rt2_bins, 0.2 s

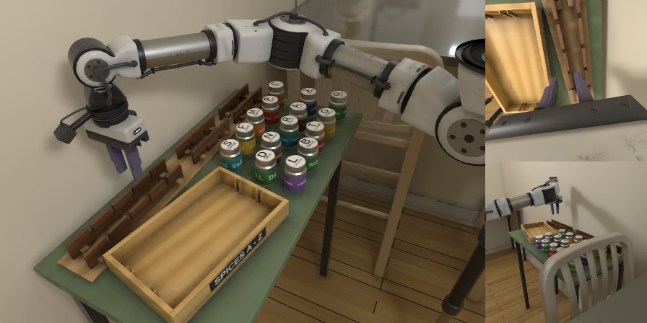R 801 235 142, 1 -1 -100, 100 3 1, 32. Base. Camera 297 578 585, 44 -65 -62, -86 -51 -7

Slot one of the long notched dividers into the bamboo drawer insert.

0 128 129 116 128 128 128 181 128 128 128
